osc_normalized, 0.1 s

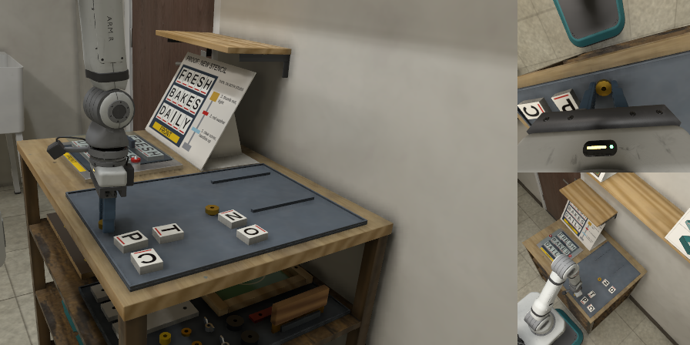R 358 19 21, -5 0 -100, 20 98 -1, 27. Base. Camera 72 -747 434, 61 71 -35, 78 -62 9

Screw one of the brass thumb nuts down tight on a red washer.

[0.000, 0.000, 0.000, 0.000, 0.000, 0.000, 0.68, 0.000, 0.000, 0.000]
